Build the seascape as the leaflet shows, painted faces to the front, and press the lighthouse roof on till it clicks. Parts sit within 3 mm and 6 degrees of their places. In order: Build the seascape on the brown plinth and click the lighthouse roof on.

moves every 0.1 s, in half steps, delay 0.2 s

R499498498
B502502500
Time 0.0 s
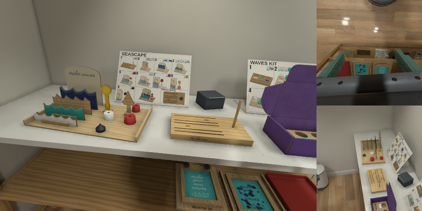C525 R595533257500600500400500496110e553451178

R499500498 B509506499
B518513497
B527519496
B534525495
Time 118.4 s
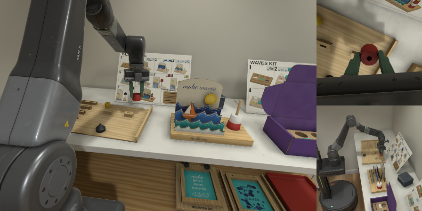C525 R478569431499600500595500531038e454464350

R576450404
R585470400
R592480403
R599482410
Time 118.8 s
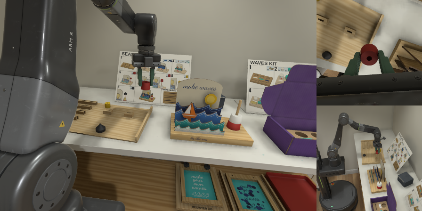C525 R492555412500600500595500531038e458456333

R605480419
R614482429
R619480440
R625480453
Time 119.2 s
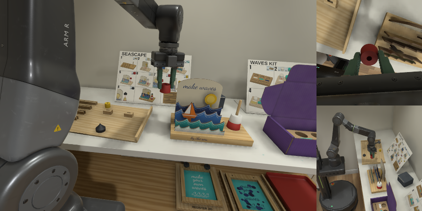C525 R514550393500600500595500531038e464454325

R629478467
R632480485499498498500
R633478501
R630480522
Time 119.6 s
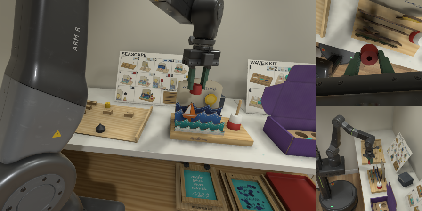C525 R542546384500600500595500531038e477458328

R625484540
R613500547
R599520545502500499500
R566538531
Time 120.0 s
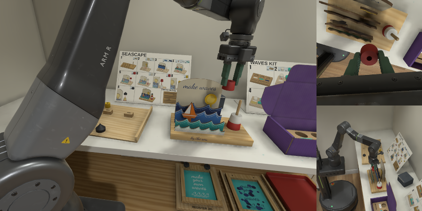C525 R567542388500600500595501532038e491467337

R532546515
R508528504
hold
hold
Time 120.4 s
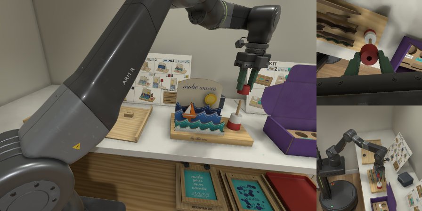C525 R583549395500600500595500532038e504479346

hold
R497500499
R496500501
hold
hold
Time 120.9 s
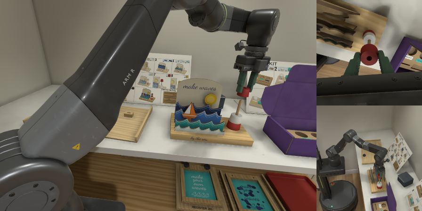C525 R583551395500600500595500532038e505480346

hold
R497508499
R497518499
R498520497
R498516497
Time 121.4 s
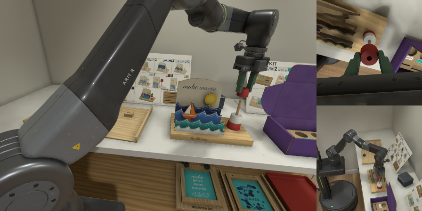C525 R583552395500600500595500532038e505480346

R498514497
R497516499
R497518499
R497524499
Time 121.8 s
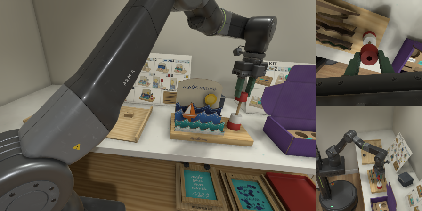C525 R582556395500600500595500532038e505480347

R496532498
R496540498
R496542498
R497542499
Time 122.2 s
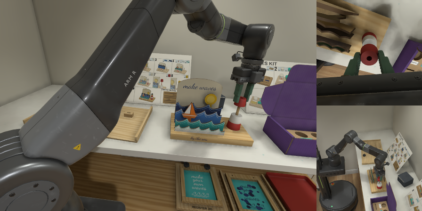C525 R583563395500600500595500532038e506482348

R497532499
R496520498500500500512
R496508498
hold
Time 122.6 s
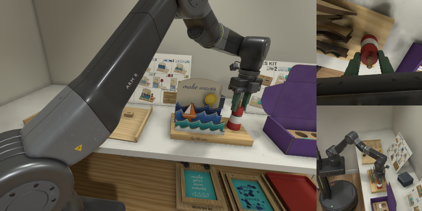C525 R583571395500600500595500532038e507484349

R499500498
hold
hold
hold
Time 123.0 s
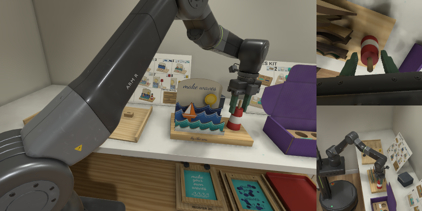C525 R583572395500600500595500532050e507484349

hold
hold
R498496497
R498494497
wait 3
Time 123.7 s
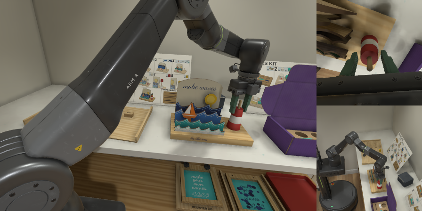C525 R583572395500600500595500532050e507484349

R499468498
R499436498
R493404497
R484386498
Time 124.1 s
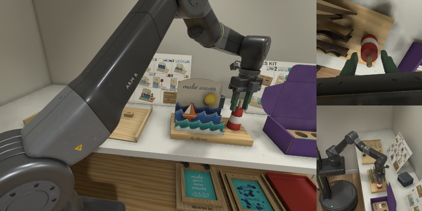C525 R583567395500600500595500532050e507483348

R461382499500498500500
R437396499
R409430500500498500500
R387468500500496500500
